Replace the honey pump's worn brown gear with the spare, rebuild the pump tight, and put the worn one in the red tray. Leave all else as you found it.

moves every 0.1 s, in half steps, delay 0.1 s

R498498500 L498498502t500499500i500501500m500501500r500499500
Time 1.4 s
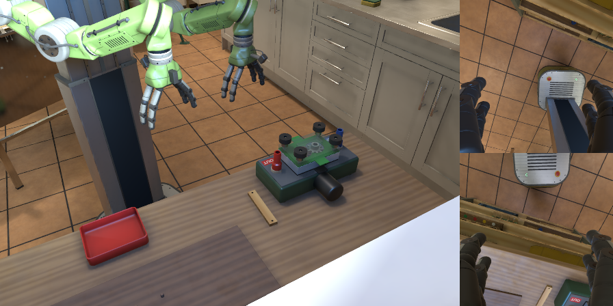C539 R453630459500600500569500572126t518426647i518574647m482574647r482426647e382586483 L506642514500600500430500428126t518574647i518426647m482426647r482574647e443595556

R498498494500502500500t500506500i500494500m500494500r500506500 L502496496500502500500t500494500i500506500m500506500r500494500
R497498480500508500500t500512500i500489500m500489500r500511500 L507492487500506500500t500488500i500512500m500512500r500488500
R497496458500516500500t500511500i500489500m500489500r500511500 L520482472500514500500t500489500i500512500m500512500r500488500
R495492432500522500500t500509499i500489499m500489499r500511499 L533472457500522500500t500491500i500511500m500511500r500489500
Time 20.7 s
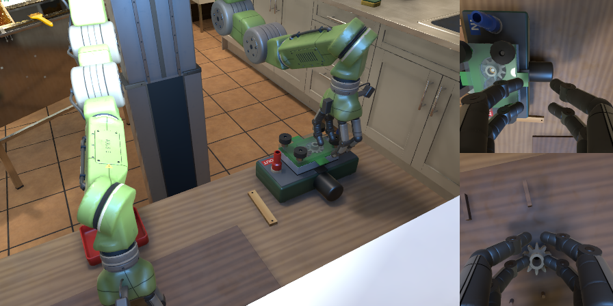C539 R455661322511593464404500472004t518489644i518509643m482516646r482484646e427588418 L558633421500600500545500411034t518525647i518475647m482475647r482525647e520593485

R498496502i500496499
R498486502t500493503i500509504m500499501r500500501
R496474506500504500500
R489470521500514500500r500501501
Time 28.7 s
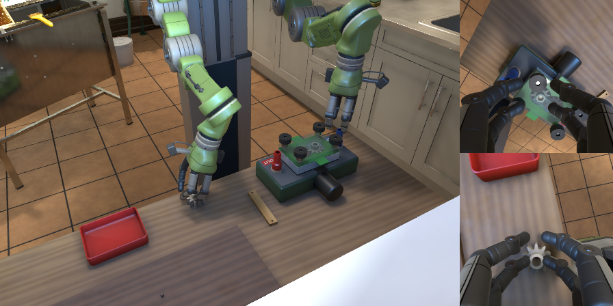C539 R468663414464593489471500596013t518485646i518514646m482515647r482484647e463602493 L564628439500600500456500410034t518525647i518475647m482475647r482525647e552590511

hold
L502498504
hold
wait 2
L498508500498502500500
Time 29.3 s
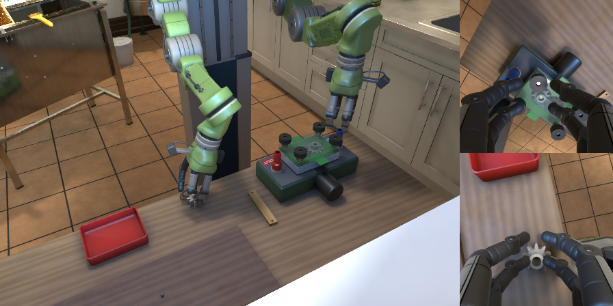C539 R468663414464593489471500596013t518485646i518514646m482515647r482484647e463602493 L565628439500600500456500410034t518525647i518475647m482475647r482525647e552590511

L498518500498506500500
L496528498500506500500
L496536498500506500500
Rr500513496 L498538500
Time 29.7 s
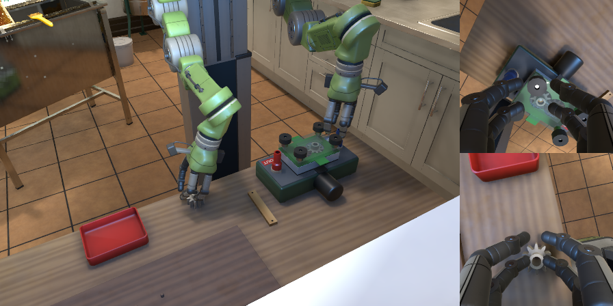C539 R468663414464593489471500596013t518485646i518514646m482515647r482484647e463602493 L564634438500600500453500412034t518525647i518475647m482475647r482525647e552594511

L500534502
L500526502
L500520502
Rm500488495 L498510502
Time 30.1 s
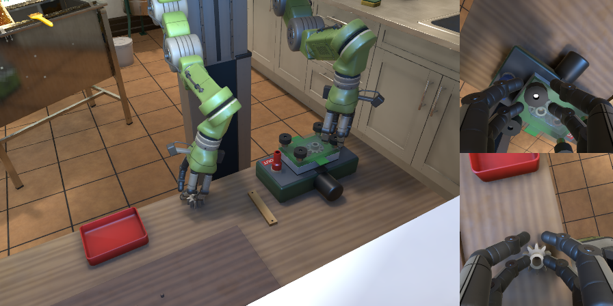C539 R468662413464593489471500596013t518485646i518514646m482516647r482485647e463602493 L564640438500600500452500412034t518525647i518475647m482475647r482525647e552598512

hold
hold
Lt500497500i500503500m500503500r500497500
Lt500492500i500508500m500508500r500492500
Rm500487495r500512495 Lt500496500i500503500m500503500r500497500
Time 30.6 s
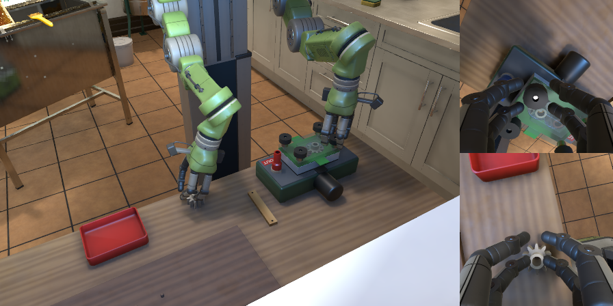C539 R468663413464593489471500596013t518485646i518514646m482516647r482485647e463602493 L564641438500600500452500412028t518522647i518478647m482478647r482522647e552598512

Lt500495499i500507498m500507498r500493498
Lt500498500i500502500m500502500r500498500
Lt500495500i500504500m500504500r500496500
Li500503501m500503501r500497501
Lt500496500i500504500m500504500r500496500
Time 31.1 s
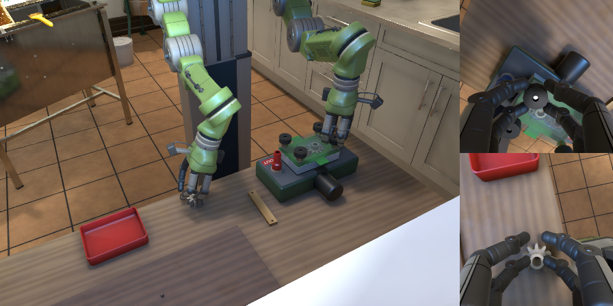C539 R468663414464593489471500596013t518485646i518514646m482516647r482485647e463602493 L564641438500600500452500412016t518515646i518483646m482483646r482517646e552598512

Lt500498499i500503499m500503499r500497499
Lt500495498i500508497m500508497r500493497
Lt500492496i500512495m500513495r500489495
Lt500492497
L500498502t500492497i500509497r500492497
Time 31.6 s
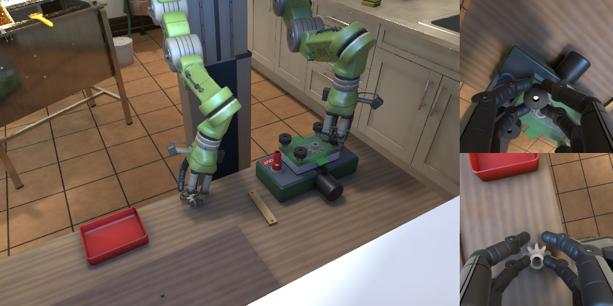C539 R468663414464593489471500596013t518485646i518514646m482515647r482485647e463602493 L564641438500600500452500412008t519513646i518488645m482486646r482511645e552598512

Rm500486495 Li500508497
Lt500494498i500506498m500509497r500495499
Lt500496498i500504498m500507497r500497499
hold
Rt500497500i500504500m500489495r500509495 L500498502500496500500r500496498
Rt500491500i500509500m500496496r500502496 L500498502500474500500
Rt500490500i500511500m500500497r500499497 L500498502500446500500
Rm500502498r500498498 L500498502498418500500
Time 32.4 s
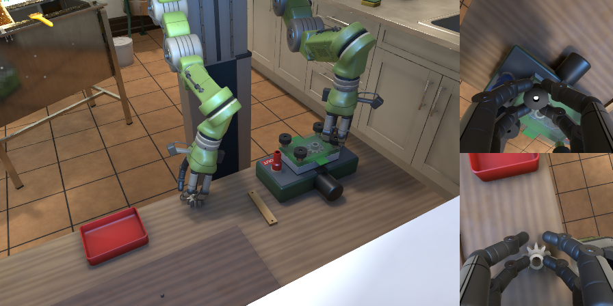C539 R468663414464593489471500596023t518480647i518519646m482515645r482483645e463602493 L564641438500600500465500407009t519513645i518488645m482486646r482512645e552597512

Rm500504499r500497499 L500498502498400500500t499495498i500506498m500509497r500495498
Rm500505500r500496500 L500498502500394500500i500505498m500508497
Rm500507502r500494502 L500498502500392502500t499494498i500506498m500509496r500494498
Rm500506502r500494502 L500498502500392502500t500493498i500507498m500511496r500493498
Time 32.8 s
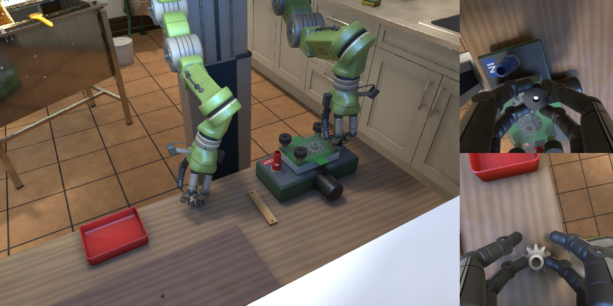C539 R468663414464593489471500596035t518475647i518526646m482520644r482480644e463602493 L564641438500600500536500407009t519513645i518488645m482486646r482511645e552594513

Rm500505502r500496502 L498498502500392500500i500508497r500492497
L498498502500392500500
Rr500499501 L498498502500392500500
L500498502500392500500i500509496
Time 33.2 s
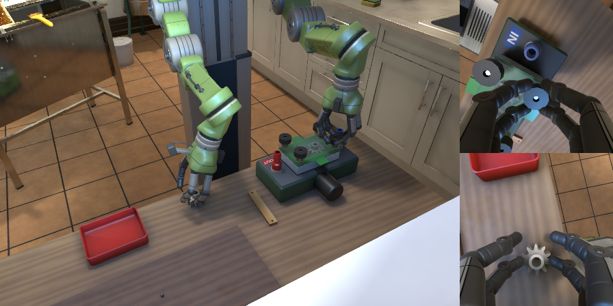C539 R468663414464593489471500596035t518475647i518526646m482525646r482475646e463602493 L564641438500600500593500462008t519512646i518488645m482486646r482511645e551589514

L500498502500390502500
L500498502500390502500e500488500
L500498500500392500500
L498498500500392500500
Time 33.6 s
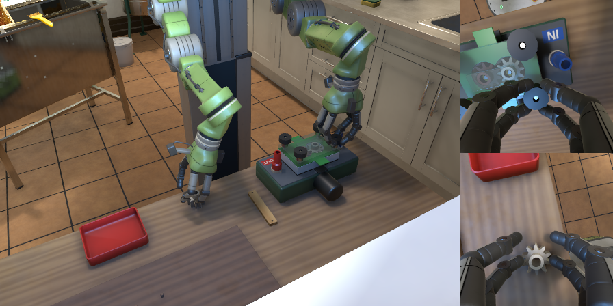C539 R468663414464593489471500596035t518475647i518526646m482525646r482475647e463602492 L564641438500600500591500541008t519512646i518489645m482486646r482511645e551586514

L500498502498392500500
L500498502498392500500
L500498502500392500500
L500498502500392502500e502496496
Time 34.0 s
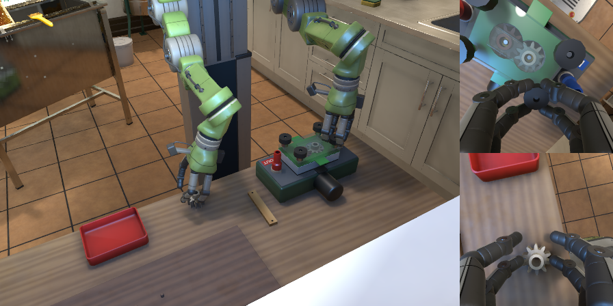C539 R468663414464593489471500596035t518475647i518526646m482525646r482475647e463602492 L564641438500600500533500594007t519512646i518489645m482487646r482511645e551582515

L500498502498390502500
L500496502500392500500
L500496502500392500500
L500498502500392500500
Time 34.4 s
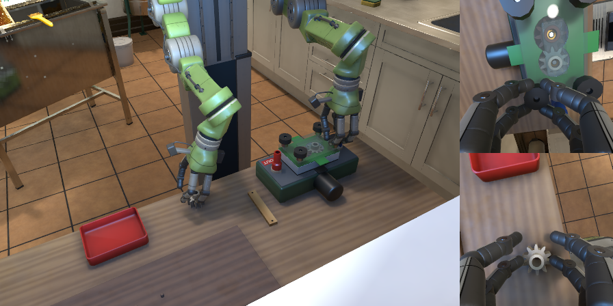C539 R468662413464593489471500596035t518475647i518526646m482525646r482475647e463602493 L564641438500600500454500589006t519512646i518489645m482487646r482511645e551579515

L500496502498392500500
L500496502498390500500
L498498502500390500500
L500498502500392502500
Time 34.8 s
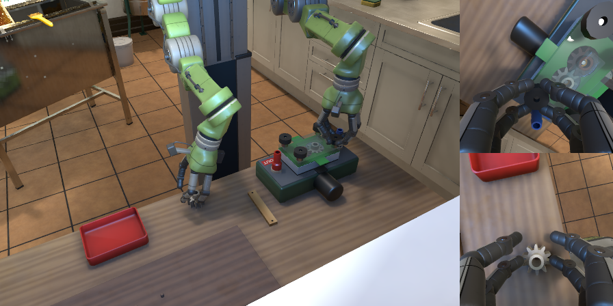C539 R468663414464593489471500596035t518475647i518526646m482525646r482475647e463602493 L564641438500600500404500527006t519512646i518489645m482487646r482511645e551575515

L500496502498396500500i500507497
L498496502500410500500t499498498i500503498m500506497r500496498
L498498502500430500500t499504500i500496501m500498500r500504501
L500498502500460500500t499509501i500491502m500493501r500509502
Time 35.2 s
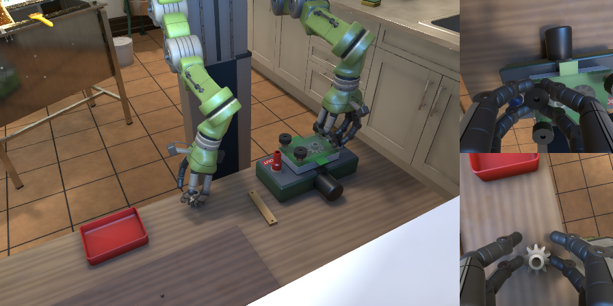C539 R468663413464593489471500596035t518475647i518526646m482525646r482475647e463602493 L564641438500600500409500458007t519512645i518489645m482486646r482511645e551574515

Lt499509501i500490502m500493501r500510502
Lt500508501i500490502m500493501r500510502
Lt500503500i500496500m500497500r500505500
Lt501500500i500499500m500499500r500501500
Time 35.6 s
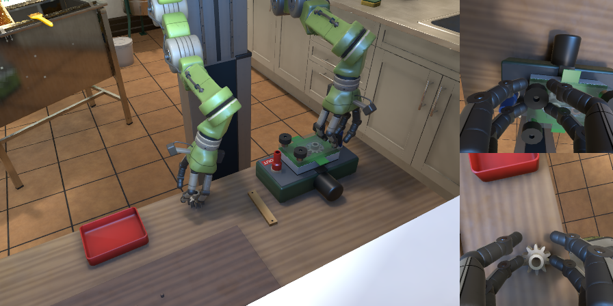C539 R468663414464593489471500596035t518475647i518526646m482525646r482475647e463602493 L564640438500600500415500448027t518522647i518479647m482479647r482521647e551574515

Lt500499500
hold
R502498504
hold
hold
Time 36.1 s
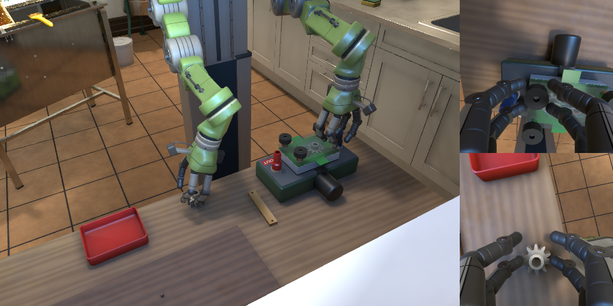C539 R468663414464593489471500596035t518475647i518526646m482525646r482475647e463602493 L564640438500600500415500448026t518521646i518479647m482479646r482521647e551574515

hold
R500486502 L500498502498526500500
R502470504500500498500 L500498502498556500500
R515454519501500490500 L498500502500582500500
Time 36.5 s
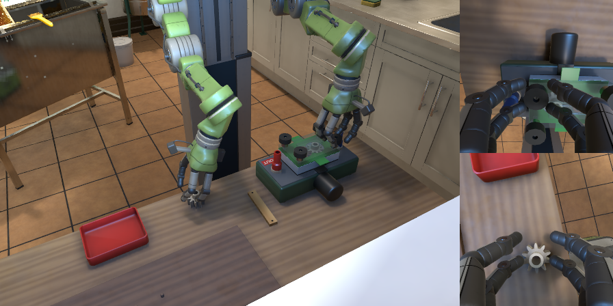C539 R468660414465593489471500596035t518475647i518526646m482525646r482475647e463601493 L564640438500600499406500466026t518521646i518479647m482479646r482521647e551574515

R531446538505500482500 L500498502500598498500
R546450555508500475500 L500498504500606498500
R557458564512500469500 L500498504500608500500
R559464566512500467500 L500498502500608500500
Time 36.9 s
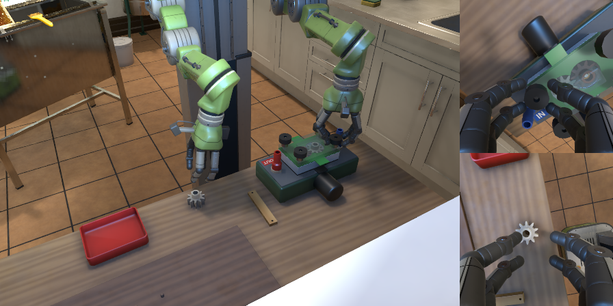C539 R478650424481598494471501596035t518475647i518526646m482525646r482475647e461597499 L564640438500600500409500541026t518521646i518479647m482479646r482521647e551577515

R555468562510500467500 L500500502500608500500
R540476547508500475500 L500500502500608500500
R524484530507500485500 L500498502500608500500
R513494515 L500498502500608500500
